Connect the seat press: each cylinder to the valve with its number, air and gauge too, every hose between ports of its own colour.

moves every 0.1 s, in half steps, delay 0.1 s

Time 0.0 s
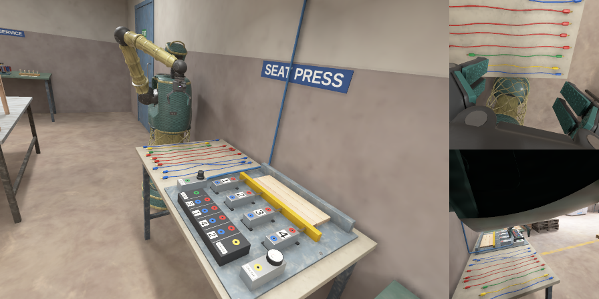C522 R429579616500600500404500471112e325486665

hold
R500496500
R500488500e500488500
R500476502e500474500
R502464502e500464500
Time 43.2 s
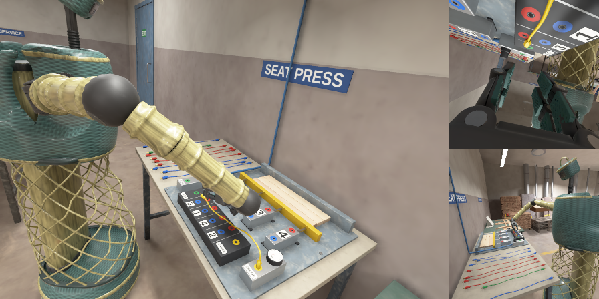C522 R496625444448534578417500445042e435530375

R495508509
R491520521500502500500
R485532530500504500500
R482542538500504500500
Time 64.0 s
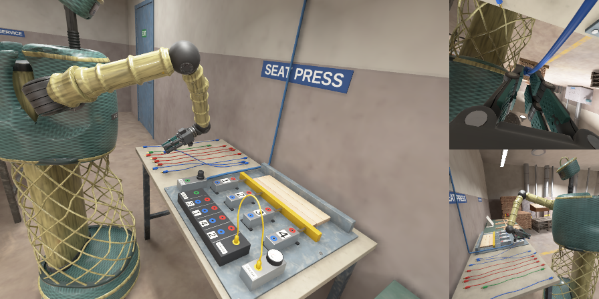C522 R432616524425549456551500414014e459504468

R489410523511504481500e456414471
R491426519508502485500e463434476
R494454511505502493500e478460487
R499482506e491484495
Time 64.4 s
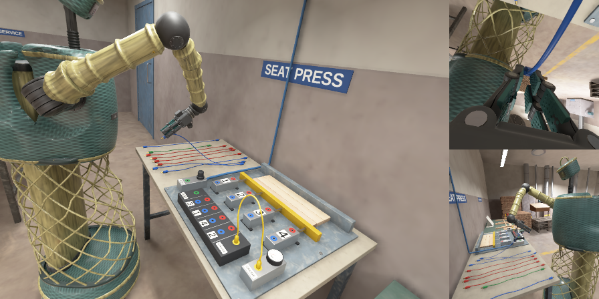C522 R430598528432562461549500413014e450484462

R502496502500500500500e498498498
Re500502498
hold
hold
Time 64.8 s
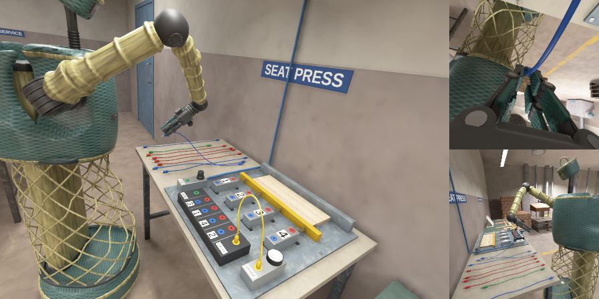C522 R430597528432563462549500413014e449482461

hold
hold
R497472508505502495500
R492440515508502487500
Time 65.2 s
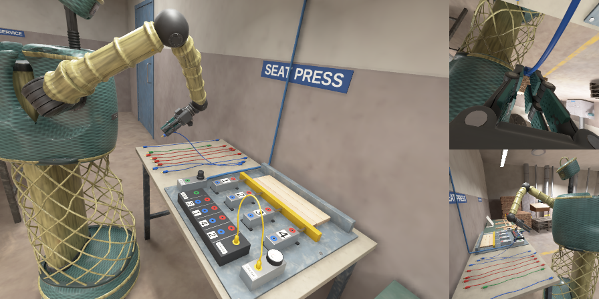C522 R430596528432563462549500413014e449483461

R487414520509502481500
R486400526511504479500e440422471
R490396527511504477500e436426466
R493398523511504479500e434432468
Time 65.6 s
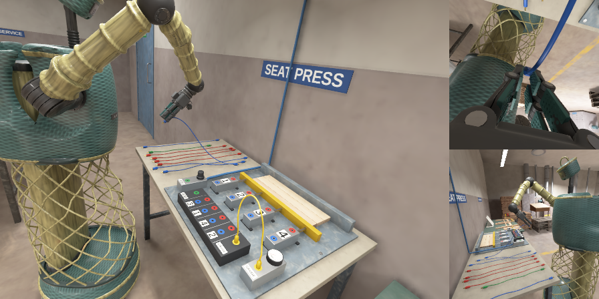C522 R428576534442575469547500412014e437467456

R501400518511502481500e436440468
R516404515511502481500e442452469
R540432500508504485500e464472470
R565466485505504491500e490494472
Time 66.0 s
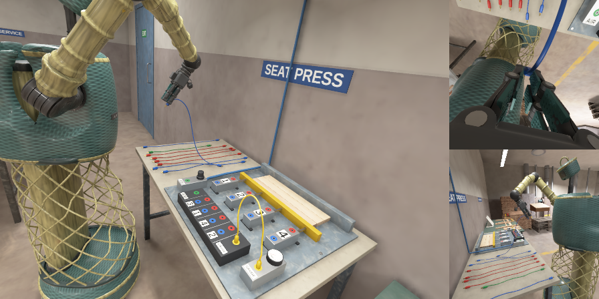C522 R430555537454586477545500411014e423454449

R579508471503504494500e515516478
R582542462e531530482
R579560459498502500500e540540488
R575568458498504502500e542544490
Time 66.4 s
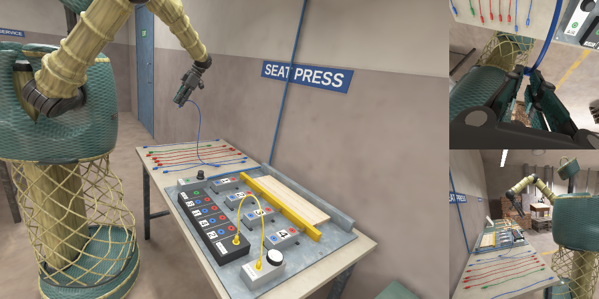C522 R447559530456587480542501409014e425456443

R571570458e542544490
R570570454498502502500e540544488
R566570447498502502500e537546483
R565568443498502502500e533546479
